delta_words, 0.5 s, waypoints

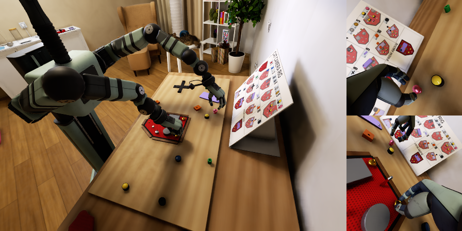R -48 553 494, 2 100 0, 99 -2 -12, 2, tips 13 29 104, 13 50 105, 6 37 61, -8 34 54. L 155 528 641, -1 100 0, -78 -1 63, 30, tips 13 -18 104, 20 -61 105, 5 -61 105, -8 -34 55. Base. Camera 590, -8 66 75, 99 11 0

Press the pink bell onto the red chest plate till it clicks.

R left 5 up 19 near 5 tipaway 0 open 3t500498500i500502500m500499502r500500501 L down 11 tipaway 0 close 1t500500500i500500500m500499500r500500501 B500500500
